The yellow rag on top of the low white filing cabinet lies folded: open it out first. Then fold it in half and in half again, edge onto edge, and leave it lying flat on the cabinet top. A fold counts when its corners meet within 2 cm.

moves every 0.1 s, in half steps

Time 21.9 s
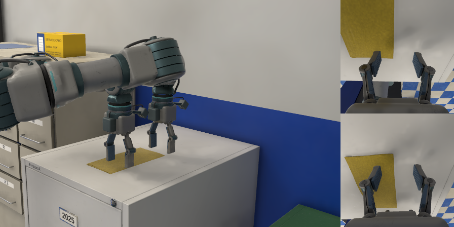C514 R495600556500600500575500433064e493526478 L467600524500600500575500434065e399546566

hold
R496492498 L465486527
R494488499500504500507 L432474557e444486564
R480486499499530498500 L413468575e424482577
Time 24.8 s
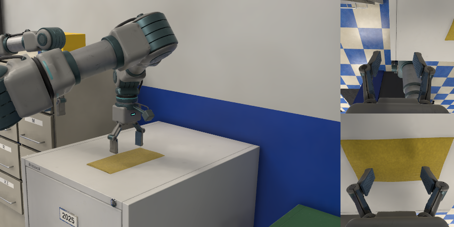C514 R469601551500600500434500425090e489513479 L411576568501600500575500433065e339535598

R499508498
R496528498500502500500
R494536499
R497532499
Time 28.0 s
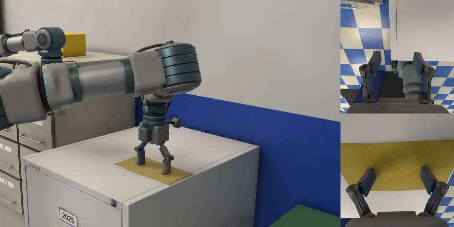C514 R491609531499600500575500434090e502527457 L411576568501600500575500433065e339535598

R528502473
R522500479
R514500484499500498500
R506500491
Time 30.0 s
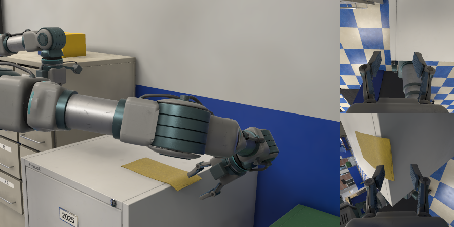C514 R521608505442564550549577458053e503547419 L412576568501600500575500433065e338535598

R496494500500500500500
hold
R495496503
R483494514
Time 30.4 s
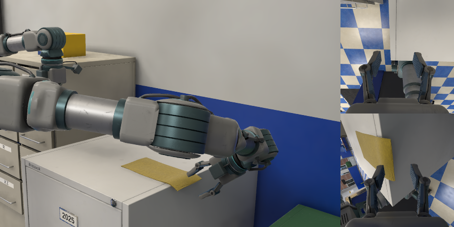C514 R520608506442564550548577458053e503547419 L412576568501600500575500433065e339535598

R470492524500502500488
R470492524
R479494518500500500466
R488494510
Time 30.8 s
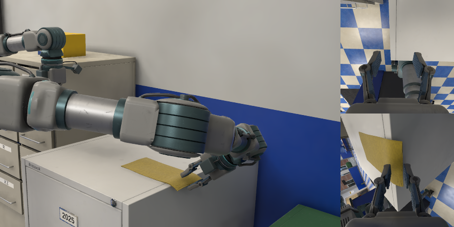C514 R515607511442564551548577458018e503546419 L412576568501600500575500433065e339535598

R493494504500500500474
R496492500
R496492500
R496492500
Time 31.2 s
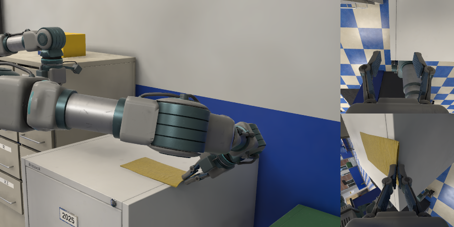C514 R514606511442564551548577458002e503546419 L412576568501600500575500433065e339535598

R496494500
R497496499
hold
hold
R490474504493500493500
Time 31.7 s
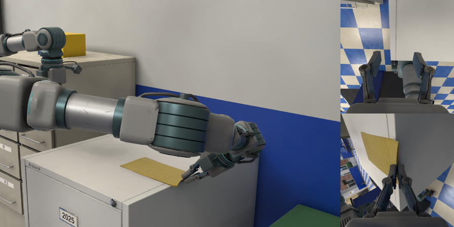C514 R514605511442565550548576457002e503546419 L412576568501600500575500433065e339535598

R483450511489500486500e504466502
R472432520483498480500e504452510
R463424531478498476500
R453428542476500473500
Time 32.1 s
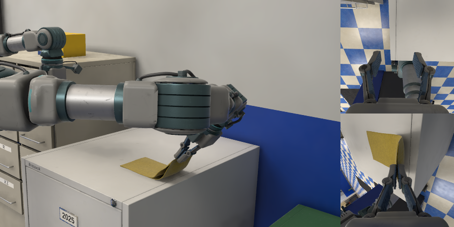C514 R509593515452577541558563449002e504537419 L412576568501600500575500433065e339535598

R446444546476500473500
R439462553476500473500
R434482556474500471500e501452587
R433504555474500471500e495452600
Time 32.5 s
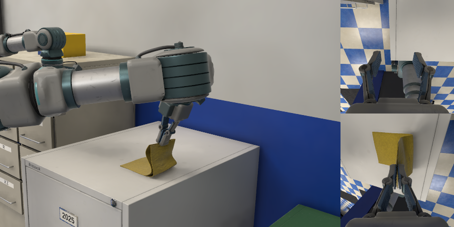C514 R495585528474594523571535438002e504526433 L412576568500600500575500433065e339535598

R438522551476500473500e490464606
R447540543476500473500e485480610
R459552533474500471500e479484604
R471550521476500470500
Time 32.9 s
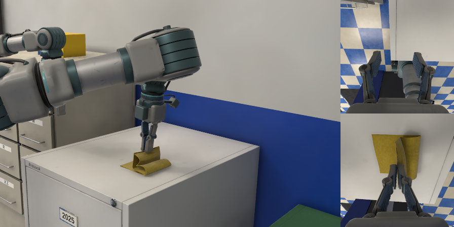C514 R485594536492599506575510435002e501519455 L412576568501600500575500433065e339535598

R480540513477500472500
R492522505486500483500
hold
R501498497500500500500
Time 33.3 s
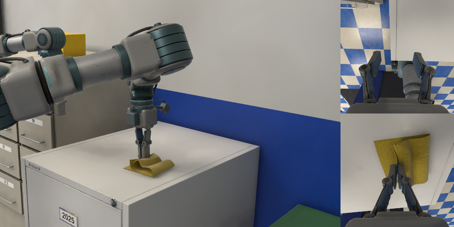C514 R483600538506600496575493434002e497518466 L412576568501600500575500433065e339535598

hold
R499498498
R497498499500498500500
R494508499497490499500
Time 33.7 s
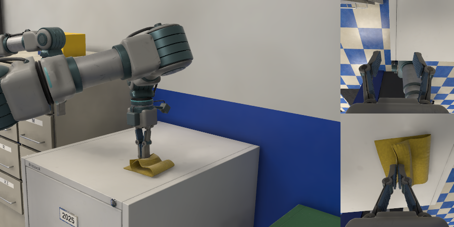C514 R483600538505600495576493436002e497519466 L412576568501600500575500433065e339535598

R492518498495482496500
R492520498497486495500
R493518497499494498511
R499516498
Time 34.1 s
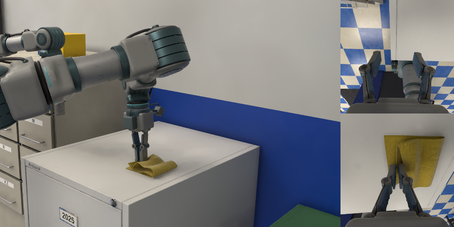C514 R481603538508599494581490442005e496520469 L411576568501600500575500433065e339535598

R502512499
hold
R496494498500500500517
R490496504501500502500
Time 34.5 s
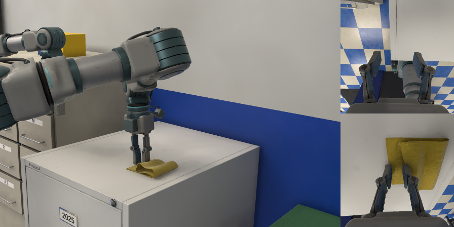C514 R481605538508599494581490442021e496521469 L412576568501600500575500433065e339535598

R485498510502500503523
R483494511503500505500
R485486510506500506510
R492470503507500507500
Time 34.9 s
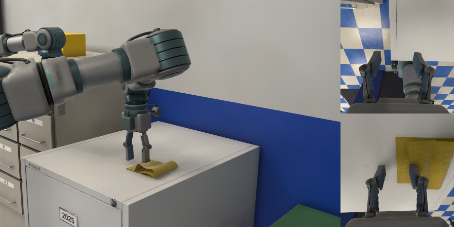C514 R478603541504600497581495442048e496521470 L412576568501600500575500433065e339535598

R504454495508506509503e507486474
R509462492504536507500e504486481
R508478490502570503503e501488490
R509490492500588500500e498486497
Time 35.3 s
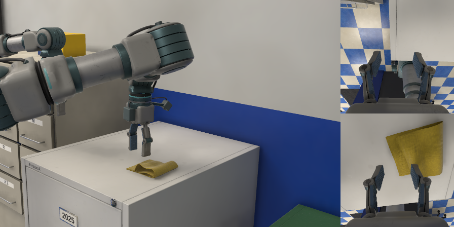C514 R480597540499600500555500417054e497518465 L412576568501600500575500433065e339535598

R511488491500592500503e496488498
R511492488498590501500e497492499
R511494488498590501500e498490497
R512498490500592500500
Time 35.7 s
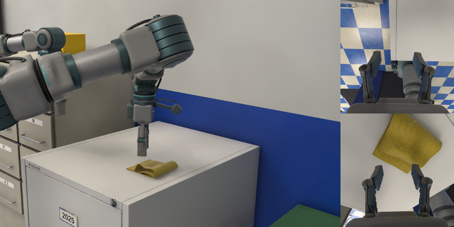C514 R483596538499600500489500401058e497514463 L412576568501600500575500433065e339535598

R512500490500588500500
R510500489498572501500
R507500493500554500500e497498507
R502500496499530498500e497498507
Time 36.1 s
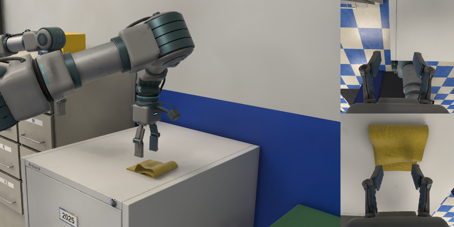C514 R485597536499600500443499418058e497513462 L412576568501600500575500433065e339535598

hold
hold
R499498498500500500500
R498496497502500499500
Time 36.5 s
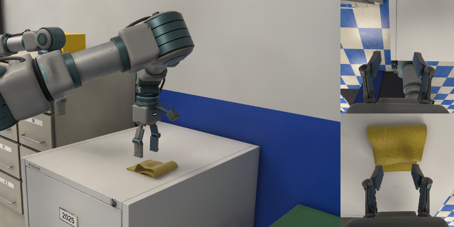C514 R485597536500600499442499419058e497513462 L412576568501600500575500433065e339535598

R492488484515494490500
R485478465528490480495
R479480449540486474500e523510402
R479492442547482473494e533556381
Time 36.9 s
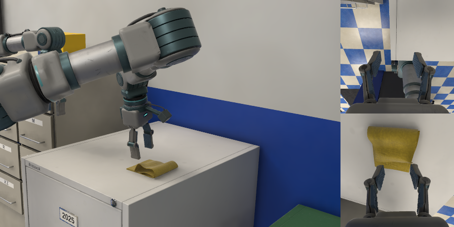C514 R482594528514596524451528417051e500511448 L411576568501600500575500433065e339535598

R486506445553480471500e534596374
R494514457555480472500e518618372
R502516473549482476500e504610391
R509514487540484481500e490584418
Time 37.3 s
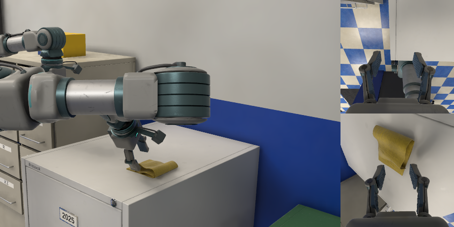C514 R481597520524576561471565430050e504533421 L412576568501600500575500434065e339535598

R506510494523490488500e491550453
R502504496508498495500e498516485
hold
hold
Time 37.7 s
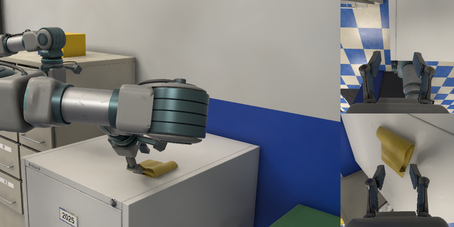C514 R482598520525570567475571434050e502539414 L412576568501600500575500433065e339535598

hold
hold
R497498502
R495498503
hold
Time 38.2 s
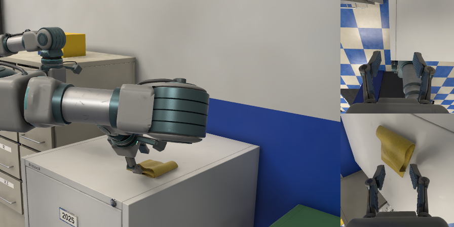C514 R481598520525570566474571434050e503539415 L412576568501600500575500433065e339535598

hold
R497496499
hold
R499498506
R504504517499498498500
R508504528
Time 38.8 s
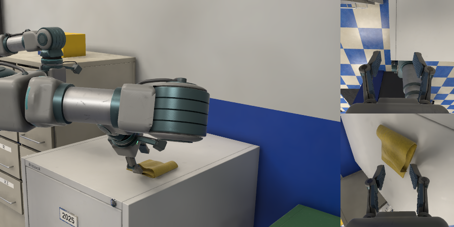C514 R481598521525571566475571434050e503539417 L412576568501600500575500433065e339535598

R514500534
R506498532
R491496527e506512532
R479494523e504522533
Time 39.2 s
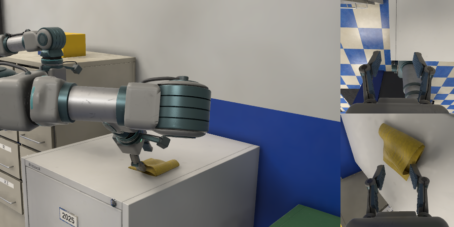C514 R483599529525571566475571434050e504540423 L412576568501600500575500433065e339535598

R471496521e504526536
R466498522e503528538
R466496524e501530542
R464496525e501532539
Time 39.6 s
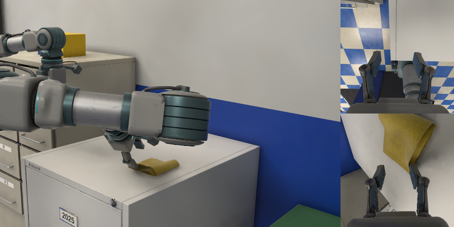C514 R476599534525571566475571434050e505546431 L412576568501600500575500433065e339535598

R465496523e496534543
R464498518e496534538
R466496514e494534532
R472496508e495530522
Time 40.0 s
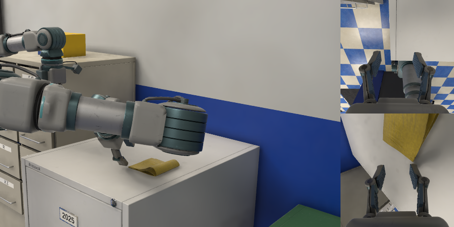C514 R469599538525571566475571434050e504553439 L412576568501600500575500433065e339535598

R485496502
hold
hold
R509488499488506508500
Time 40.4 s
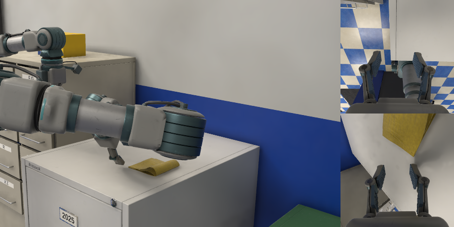C514 R467599539525571566475571434050e504555440 L412576568501600500575500433065e339535598

R519480497476510515504
R528480499472512516500
R536484496472514516503
R539490494473514517500
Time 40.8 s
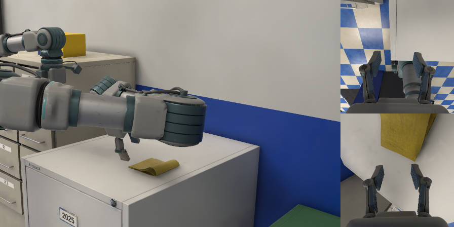C514 R474596538521585549462553424055e505549444 L412576568501600500575500433065e339535598

R542492495475512516500
R541496493474512514500
R540498491472512516503e500484522
R540500491472512516500e497486525
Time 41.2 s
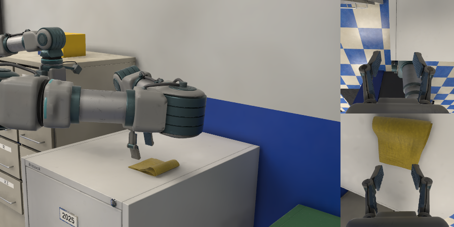C514 R483595537514595528449531420058e505545447 L412576568501600500575500433065e339535598

R541500490474514514500e497492525
R539504487474514514500e496496524
R535508485474512514500
R526506486480510513500
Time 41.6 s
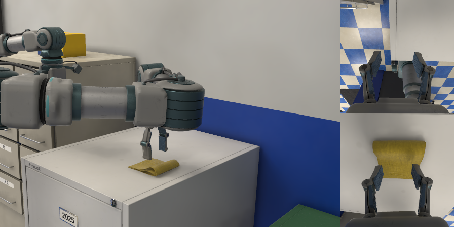C514 R491596535505599510440511421058e504543451 L412576568501600500575500433065e339535598

R518508484485508510500
R518516484
R516524485497500499500
R510526489
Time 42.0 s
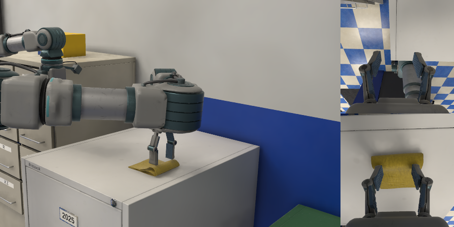C514 R496601532499600500436500423058e504545451 L412576568501600500575500433065e339535598

R500522496
R490512504
R481502515
R474500522
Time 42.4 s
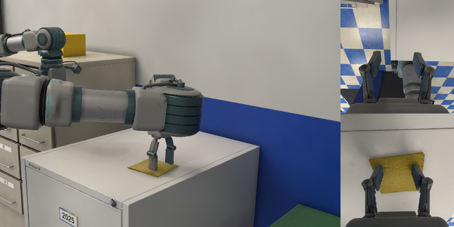C514 R495604533500600500436500423059e503547453 L412576568501600500575500433065e339535598

R468500525
R471500521
R476500515
R488500508
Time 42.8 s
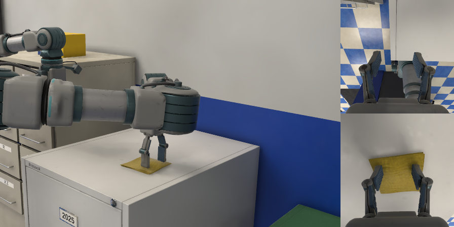C514 R490604537500600500436500423059e502547458 L412576568501600500575500433065e339535598

hold
R497500499
hold
R497494499500500500506
R500472496e502484499
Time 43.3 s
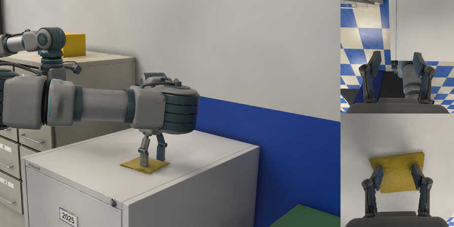C514 R489603537500600499436499423061e502547458 L412576568501600500575500433065e339535598

R504446488502500499512e505472492
R514430477e507470477
R522428464501500502505e507472467
R530436450
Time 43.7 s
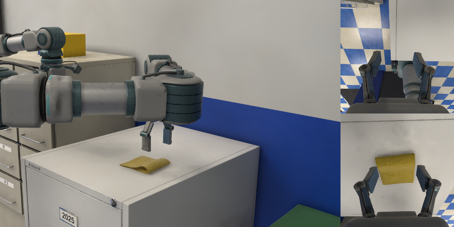C514 R493589531500600501437500423076e504541453 L412576568501600500575500433065e339535598

R537446443498500501504
R539456439
R540462436
R542468433
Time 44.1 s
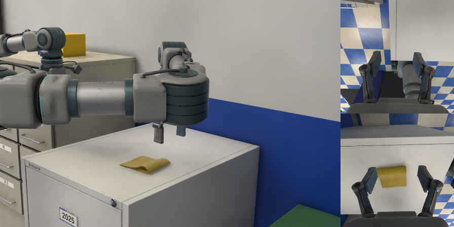C514 R501581520499600500436500423080e505537439 L412576568501600500575500433065e339535598

R542474435
R534480445
R523486462
R510492482
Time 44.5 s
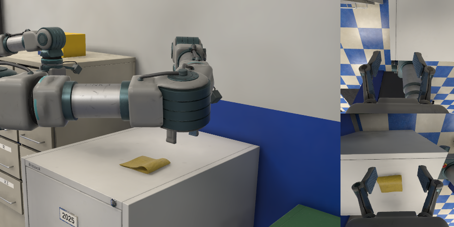C514 R510577507499600500436500423080e505537428 L412576568501600500575500434065e339535598

R501496494
hold
hold
hold
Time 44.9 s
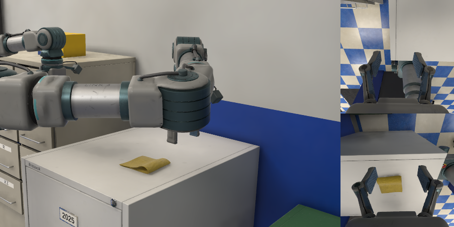C514 R510577507499600500436499423080e505537428 L412576568501600500575500433065e339535598

hold
hold
hold
hold
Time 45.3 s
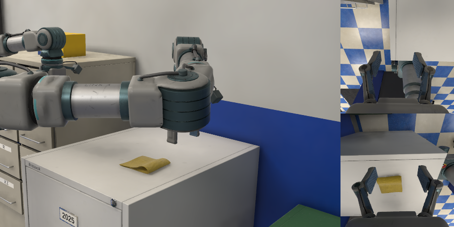C514 R510577507499600500436499423080e505537428 L412576568501600500575500433065e339535598

done
